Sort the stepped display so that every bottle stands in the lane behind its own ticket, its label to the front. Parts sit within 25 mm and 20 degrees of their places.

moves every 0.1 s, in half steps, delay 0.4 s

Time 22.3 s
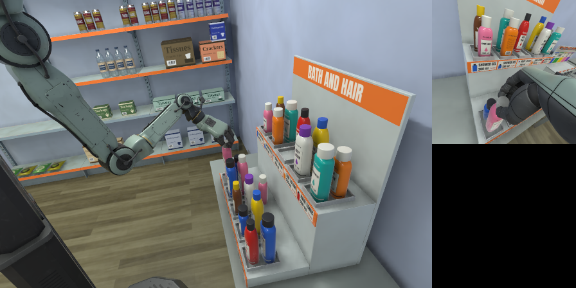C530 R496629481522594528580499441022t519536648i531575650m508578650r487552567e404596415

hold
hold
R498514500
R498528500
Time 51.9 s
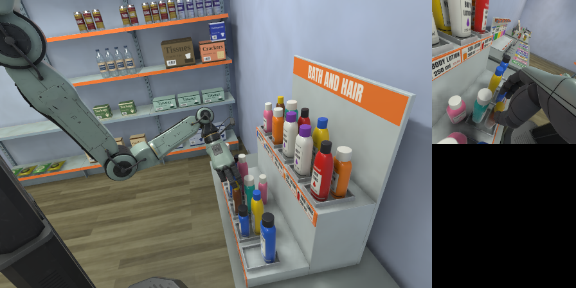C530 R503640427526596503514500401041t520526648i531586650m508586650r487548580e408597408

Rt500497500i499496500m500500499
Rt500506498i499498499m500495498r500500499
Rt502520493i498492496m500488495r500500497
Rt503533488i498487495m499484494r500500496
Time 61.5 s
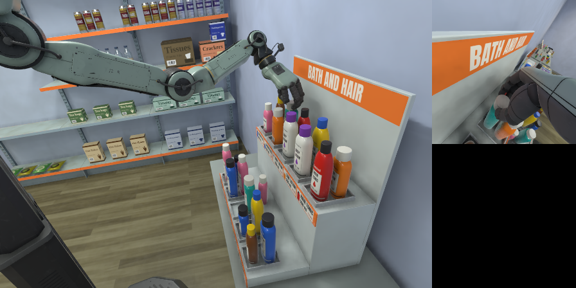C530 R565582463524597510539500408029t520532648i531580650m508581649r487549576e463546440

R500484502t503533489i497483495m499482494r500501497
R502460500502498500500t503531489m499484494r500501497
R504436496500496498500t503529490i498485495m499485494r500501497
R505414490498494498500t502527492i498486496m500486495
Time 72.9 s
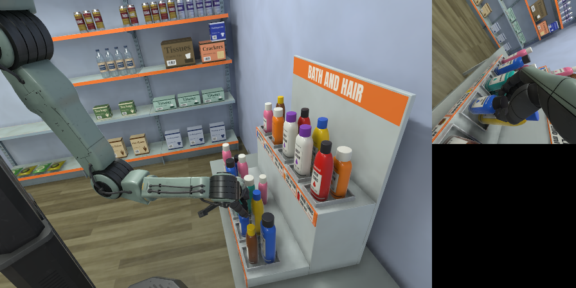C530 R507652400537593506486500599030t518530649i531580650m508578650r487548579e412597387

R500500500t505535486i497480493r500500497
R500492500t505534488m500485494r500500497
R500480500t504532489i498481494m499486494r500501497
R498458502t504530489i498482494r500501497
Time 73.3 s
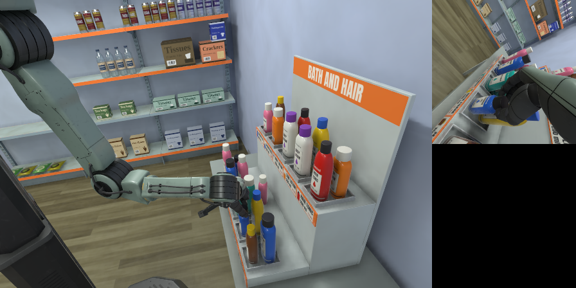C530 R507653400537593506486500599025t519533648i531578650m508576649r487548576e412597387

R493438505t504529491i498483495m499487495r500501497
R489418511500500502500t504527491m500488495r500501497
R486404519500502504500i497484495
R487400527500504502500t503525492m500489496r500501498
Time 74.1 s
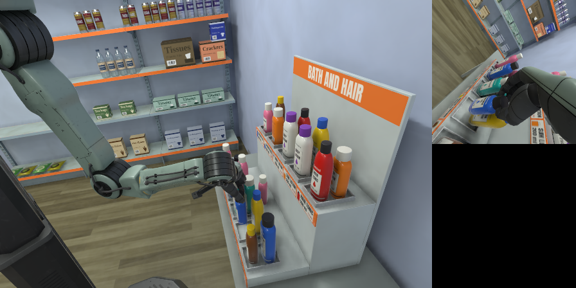C530 R505631402536593505487500599025t519533648i531579650m508576650r487550568e411597388

R537412548502502500500
R545418551502504498500
R549422553
R551422553502502498500
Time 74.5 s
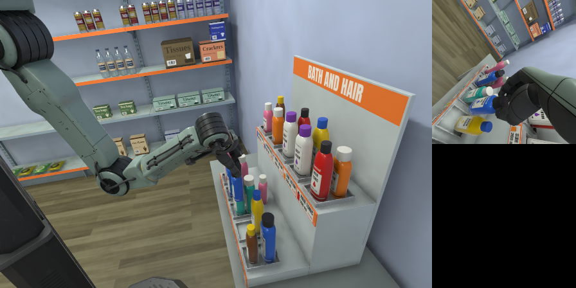C530 R506609411536593503491500600025t519533648i531579650m508577650r487552568e420594389

R553422553502502498500
R553424552504502498500
R553424552504502498500
R551422549
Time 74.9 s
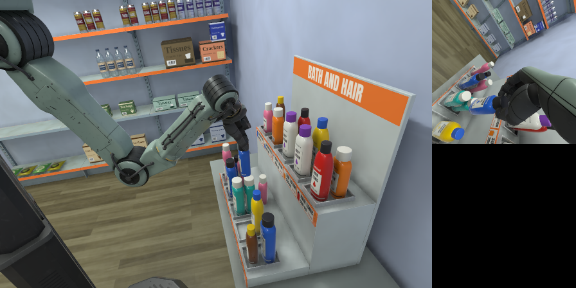C530 R516591422536593503493499600025t519533648i531579650m508577650r487552568e436587393

R551420549
R552418547502500498500
R554418542
R561426536500498500500
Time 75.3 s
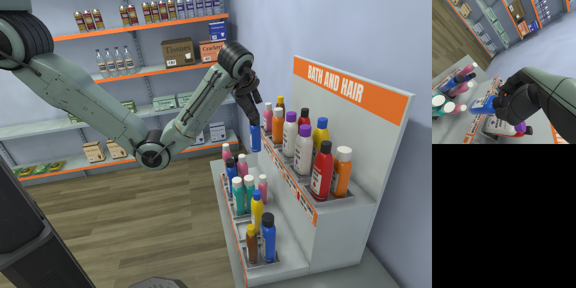C530 R528575434536593504494498600025t519533648i531579650m508577650r487552568e452576398

R567438531
R578458528498498498500
R584480524498496496500
R578504524498496496500
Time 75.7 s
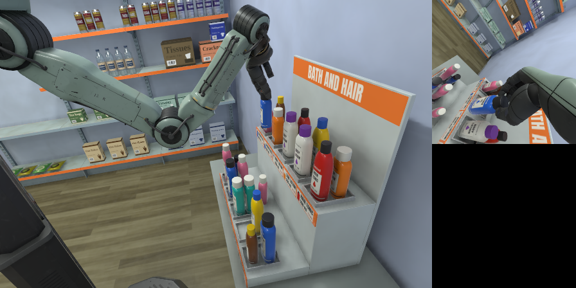C530 R540557444536593505494497600025t519533648i531579650m508577650r487552568e466560404

R566526525500496496500
R545550529500496498500
R529572533500496498500
R515588534500496498500
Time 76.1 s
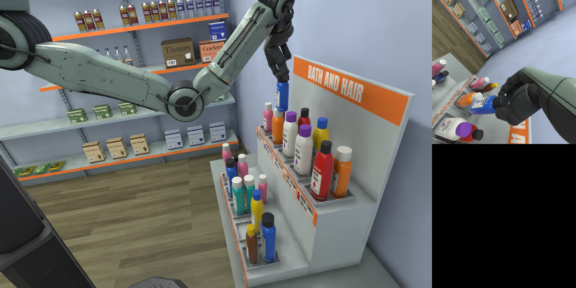C530 R557550450536593504491499600025t519533648i531579650m508577650r487552568e476544408

R503596532500496500500
R493588525
R490572515500498500500
R491550507
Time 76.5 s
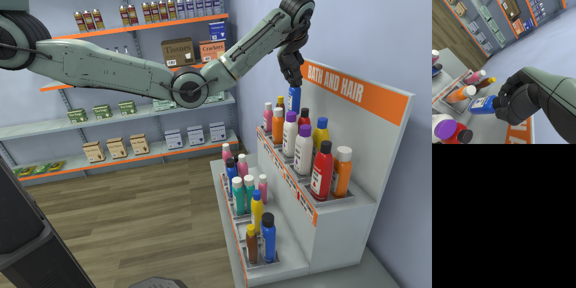C530 R566562457536593505488499599025t519533648i531579650m508577650r487552568e476542411

R492528503
R494512501
R498504502
hold
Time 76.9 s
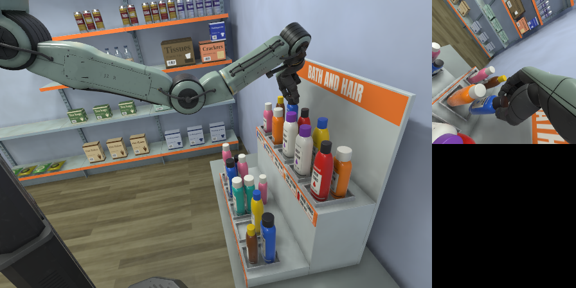C530 R565580462534594505486499599025t519533648i531579650m508577650r487552568e473548412

hold
R498504500
R496512500500498500500
R496524500
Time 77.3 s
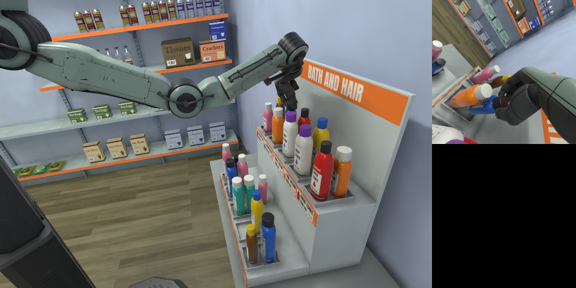C530 R565583463535594506486499599025t519533648i531579650m508577650r487552568e472549412

R498532500
R502534500
R504528500
R504520500
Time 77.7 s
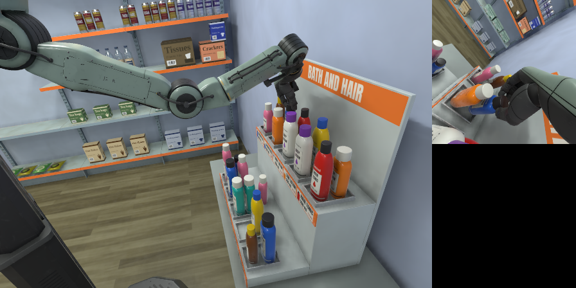C530 R564585463535594506485499599025t519533648i531579650m508577650r487552568e472550412

R504512500
R502504500
hold
hold
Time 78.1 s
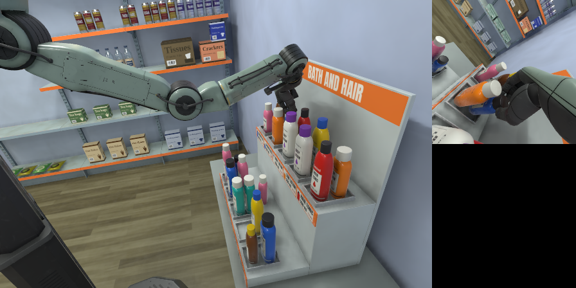C530 R565592463535594506485499599025t519533648i531579650m508577650r487552568e472550412

R500502500
Rt502519495i498488497m500492497
Rt501506499i499496499m500497499
R500500500t500499500i500501500m500501500
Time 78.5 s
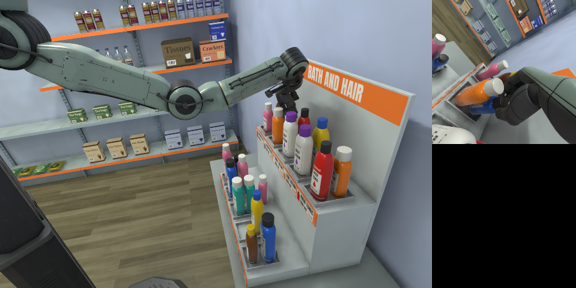C530 R565592463535594506485499599025t519533648i531579650m508576650r487552568e472550412

hold
R502498502i500501500m500501500
R500488502t500500499i500501500m500501500
R500472498t500498500i500503500m500503500
R501444488500504500500t500495500i500506500m500507500r500498503
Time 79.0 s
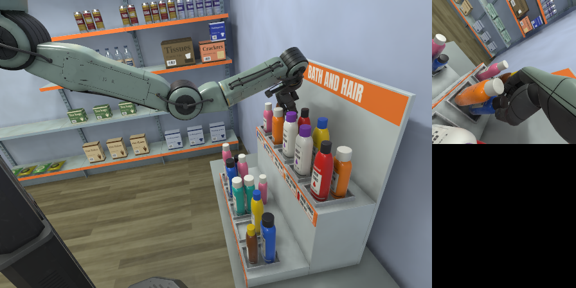C530 R565592463535594506485499599029t519530649i531580651m508578650r487552568e472550412

R502422476500506502500t501491500i499508499m500510500r500497507
R505416454498508504500i499507499m500509500r500497508
R509424435497512506500t500496500r500499507
R512444417499514506500r500499505
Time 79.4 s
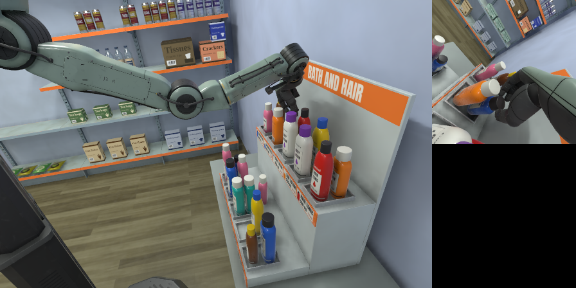C530 R566586462535594505487499599035t519528648i531584651m508581650r487552568e472549412

R513462405499514506500
R514478397499514506500r500500502
R514488395499512506500
R512496395499512506500
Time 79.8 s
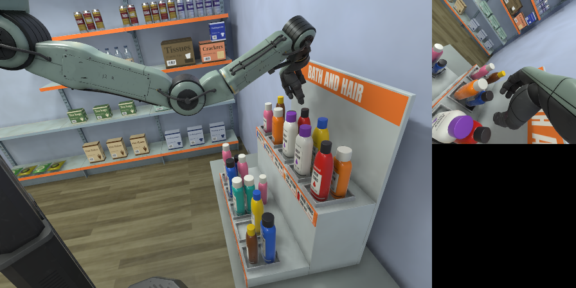C530 R567570449532595502495500600050t519521648i530591650m508590650r487549577e476545406

R512498399500512504500
R511502413500512504500
R509506429500510504500
R506510458
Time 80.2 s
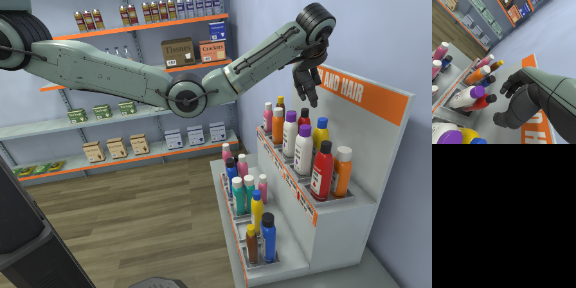C530 R571567425528596499505500600050t519521649i530591650m508590650r487549579e478542394

R502514482
R500510498
hold
hold
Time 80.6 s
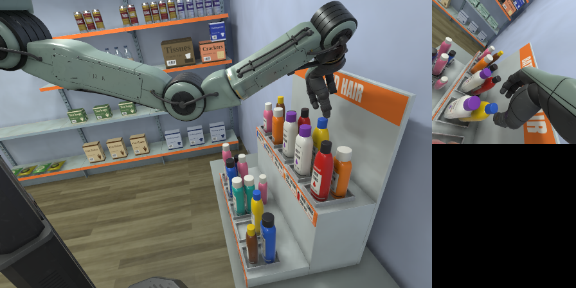C530 R573568409525597497511500599050t519521649i530591650m508590650r487549579e479540386

hold
R500512498t500502500i500499500m500498499
R500526498t500505500i500495500m500494499
R498532500t500508500i500492500m500491500
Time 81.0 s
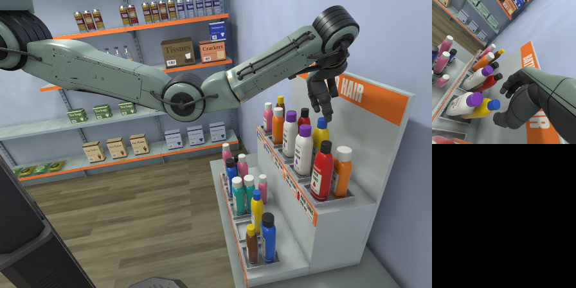C530 R573570409526597497511500599050t519521649i530591650m508590650r487549579e479540386

R498528500t500510500i500490500m500489500
R500520500t500511500i500489500m500489500
R500510500t500510500i500489500m500489500
R500504500t500510500i500490500m500495500
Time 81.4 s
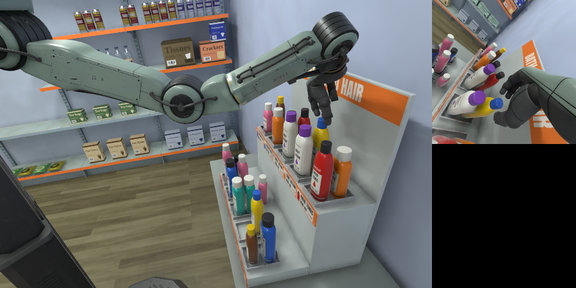C530 R573574409526597497511500599041t519526649i530586650m508585649r487549579e478542386

Rt500499500i500499500m500501500
Rt502513496i499495498m500495497r500500498
Rt504526490i498488495m499488494r500500496
Rt505535485i497483493m499484492
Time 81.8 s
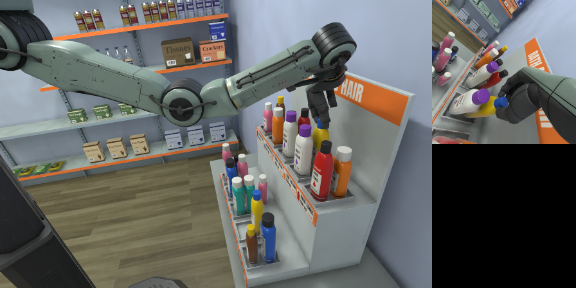C530 R573577409526597497511500599020t519535649i531575651m508574650r487549579e477543386

Ri497482493m499484492r500500496
R498498500t504534486i497480493m499483493r500500497
R498490502r500500497
R500478502m500483493r500501497
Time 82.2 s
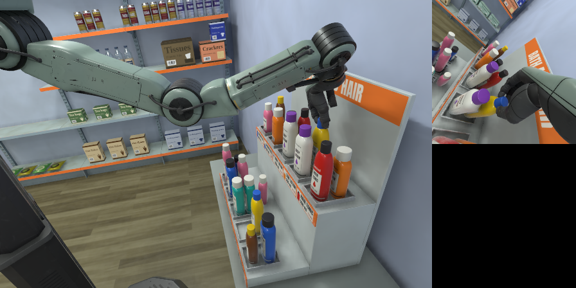C530 R573577409526597497511500599017t519538648i531576650m508573649r487549576e477543386

R504454502500502500500
R504432504502504498500i496479493r500501497
R503412512502506498500
R500400518502508496500r500501497
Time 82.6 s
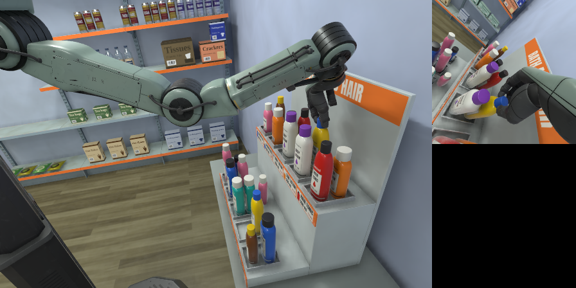C530 R573575409525597497511500599016t519538648i531576650m507572649r487549572e477543386

R496392524504510496500
R487396525506512497500t504532487i497480493m499485493r500501498
R474400524508514497500
R458410518510514497500
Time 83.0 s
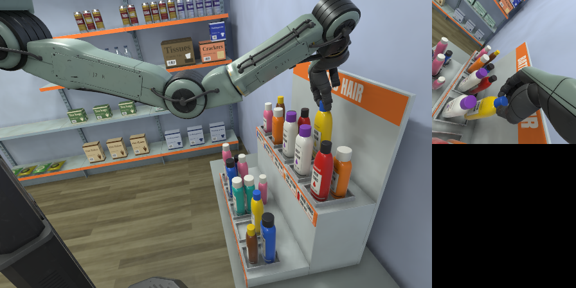C530 R574557411527596497516498599017t520538648i531576650m508572649r487550569e480537387

R441428508512514497500t504531488i496481493m500486493r500501500
R428450497512514497500
R419478488512512499500
R413502483510512499500
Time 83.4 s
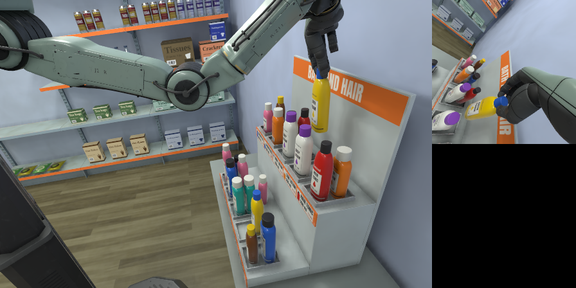C530 R568536416530596500526492596016t520538648i532575650m507572649r487551567e481535389

R418532480508510501500
R426556481506508501500
R437578488502506500500
R444592492498504502500
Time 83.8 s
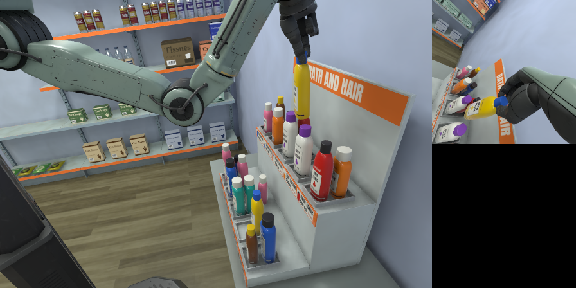C530 R551530414532594505535483592017t520538648i531576650m508572649r487552567e475548386

R448598499496500504500
R449598503493498505500
R447594503491498505500
R441590502491496505500t503530489m499486494
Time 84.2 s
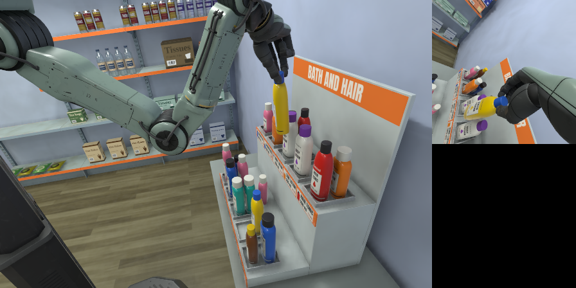C530 R537545411533594505540481590017t520538648i531576650m508572649r487552567e462566385

R436586500493494507500
R434584497495494508500
R432582493495492508500
R435582488495488508500
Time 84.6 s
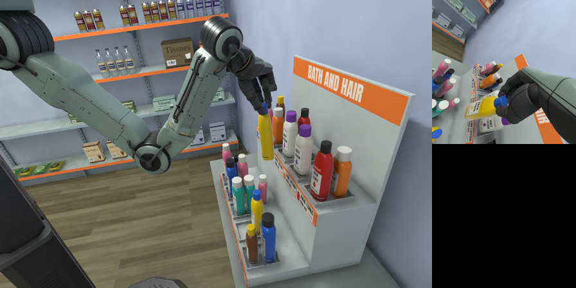C530 R525567411531595500539488591017t520538648i531576650m508572649r487552567e446580387

R444586480495486508500
R458590474493484505500
R477596470494484503500t503529489m499487494
R495600469496484504500
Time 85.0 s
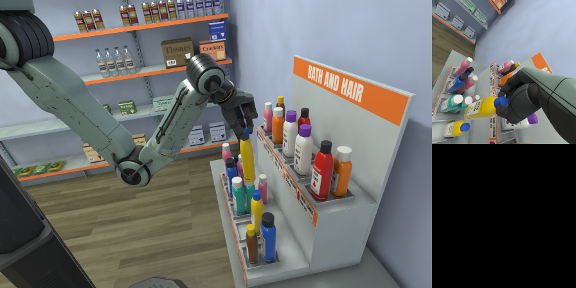C530 R511586410526597498533493594017t520538648i531576650m508572650r487552567e429591388

R507600473498484502500
R515596475498484500500
R514584481498488500500
R511568489498494498500
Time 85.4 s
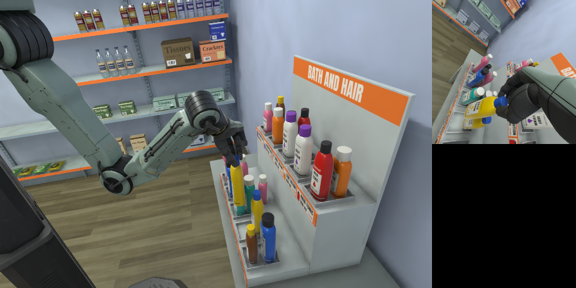C530 R505607403523597497521498598017t520538648i531576650m507572649r487552567e418595388

R507546495498496498500
R500528498
R500510500
hold
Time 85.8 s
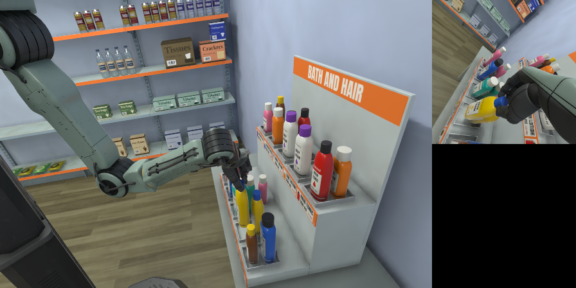C530 R508627399523597499512498599017t520538648i531576650m507571649r487552567e416596387

hold
hold
R500514502
R500530502502502498500t502529489
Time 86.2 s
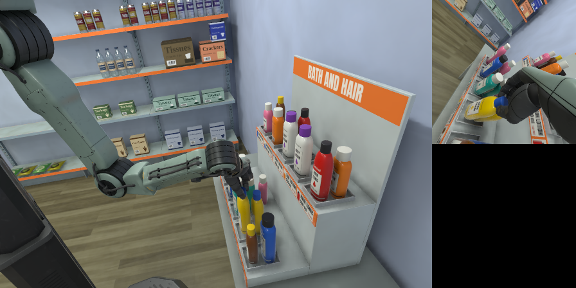C530 R508631399524597498511499599017t520538648i531576650m507571649r487552567e415596387

R500532502
R498522500500500500500
R498510500
hold
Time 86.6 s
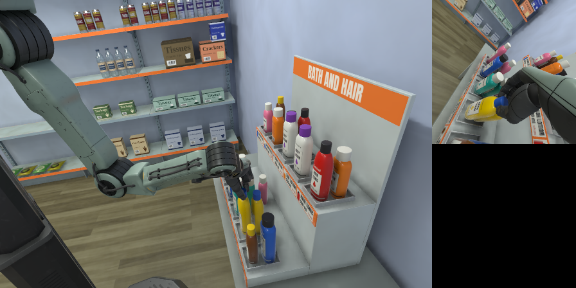C530 R509634399524597499512498599017t520538648i531576650m507572649r487552567e414596387

hold
Rt501515496i499490497m500493497
Rt501500500i500499500m500499500
Rt500499500i500501500m500501500
R500500500
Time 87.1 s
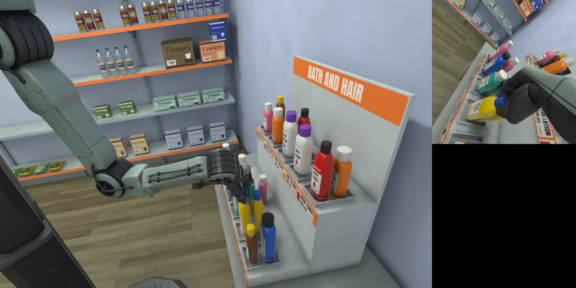C530 R508637399524597499512498599017t519538648i531575650m507572649r487552567e414596387

R500490500t500500499i499501500m500501500
R502474500i499501500m500501500
R513448495t500496500i500505500m500506500r500500501
R525428488500500498500t500492500i500508499m501511500r500498505
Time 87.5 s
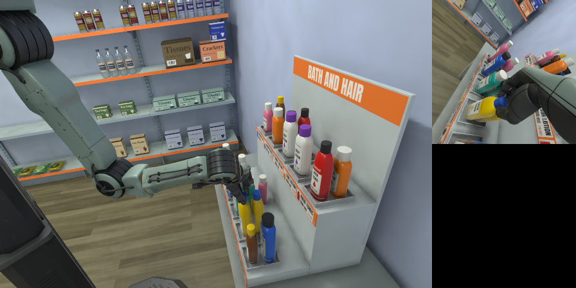C530 R508637399524597499512498599021t519535648i531577651m507573650r487552567e414596387

R540418482500500498500t500490501i500509499m501513500r500499506
R553418477498500498500t500489500i500509499m501512500r500499506
R561420474498500496500t500491500i500508500m501510500r500499506
R563422474498500496500r500498505
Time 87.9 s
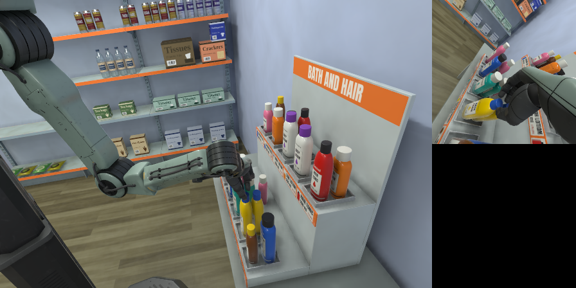C530 R511626398525597499512498599030t519531648i531582650m507579650r487551569e418595386

R563422474498500496500r500498505
R565422472498500496500
R567426472498500496500
R569428475498500496500
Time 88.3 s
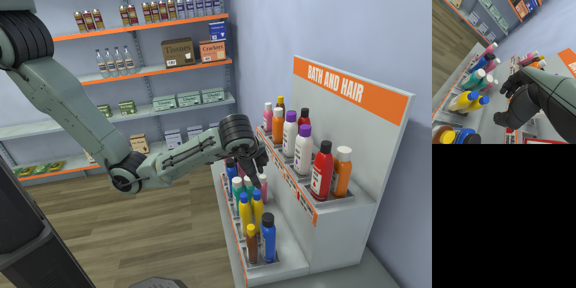C530 R524609393527596498512499599053t519520648i530592650m508593650r487549577e434588382

R569428475498500496500
R571430475499500494500
R575434475499500494500
R579442476499500494500
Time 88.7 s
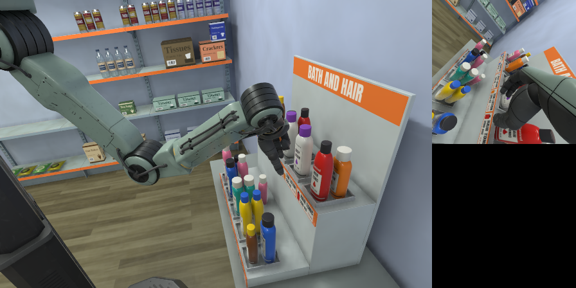C530 R539592387530595497512499599055t519519648i530593650m508593650r487548580e450576377

R584456482499500494500
R588474489499502494500
R583498496499502494500
R572520503499500494500
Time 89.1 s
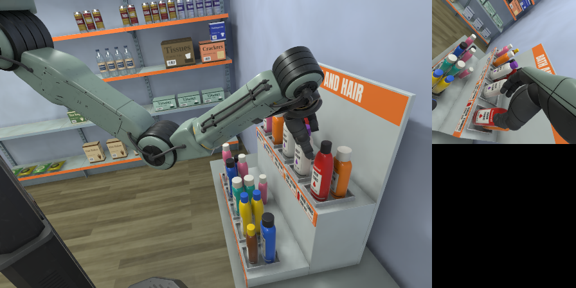C530 R556578382533594497511500599055t519519648i530593650m508593650r487548580e464560373

R544526504
R520524504
R504516500
hold
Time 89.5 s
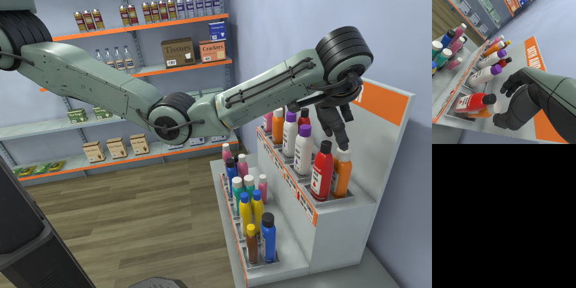C530 R574576380536593496511500599055t519519648i530593650m508593650r487548580e474544372

hold
hold
R502514502t500502500i500499500m500499500
R502526502t500505500i500496500m500495500
